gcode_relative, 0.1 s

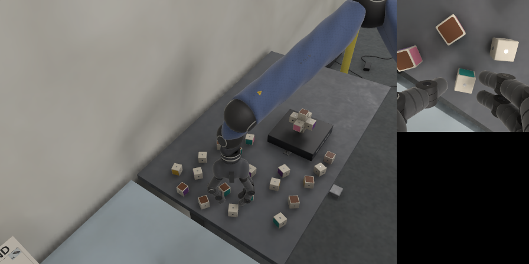R 681 113 69, -8 7 -99, -65 -76 0, 41, tips 0 -33 177, 15 31 178, -15 31 178. Base. Camera 199 556 1013, 59 -41 -70, -64 -77 -8

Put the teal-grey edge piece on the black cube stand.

G91 G1 X-1.3 Y-0.7 Z-7.4 A0.0 B0.0 C0.0 S41.7
